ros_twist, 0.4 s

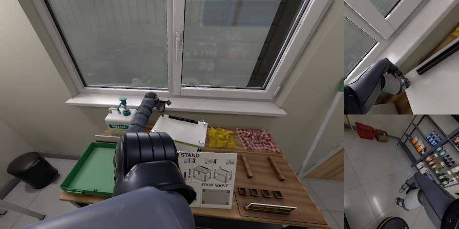R 587 -105 308, 0 -1 -100, 13 -99 1, 7, tips 15 31 125, 16 62 125, 6 44 75, -9 41 66, -21 39 59. L 232 796 215, 0 1 -100, -61 -79 -1, 4, tips 26 -33 124, 16 -59 125, 6 -44 69, -10 -41 61, -21 -40 56. Base. Head 72 39. Camera 76 81 797, 24 74 -63, 95 -31 0

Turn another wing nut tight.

right_twist: {linear: {x: 0.000, y: -0.001, z: -0.001}, angular: {x: 0.00, y: 0.00, z: 0.00}}
right_gripper: {position: 0.007}
right_thumb: {thumb_x: 0.000, thumb_y: 0.000, thumb_z: 0.000}
right_index: {index_x: 0.000, index_y: 0.000, index_z: 0.000}
right_middle: {middle_x: 0.000, middle_y: 0.000, middle_z: 0.000}
right_ring: {ring_x: 0.000, ring_y: 0.000, ring_z: 0.000}
right_little: {little_x: 0.000, little_y: 0.000, little_z: 0.000}
left_twist: {linear: {x: 0.010, y: -0.005, z: 0.002}, angular: {x: 0.00, y: 0.01, z: 0.96}}
left_gripper: {position: 0.007}
left_thumb: {thumb_x: -0.011, thumb_y: 0.011, thumb_z: 0.001}
left_index: {index_x: -0.002, index_y: -0.013, index_z: 0.001}
left_middle: {middle_x: 0.000, middle_y: 0.003, middle_z: 0.008}
left_ring: {ring_x: 0.000, ring_y: -0.001, ring_z: 0.007}
left_little: {little_x: -0.001, little_y: 0.001, little_z: 0.005}
cmd_vel: {linear: {x: 0.000, y: 0.000}, angular: {z: 0.000}}
head: {pan: 0.00, tilt: 0.00}
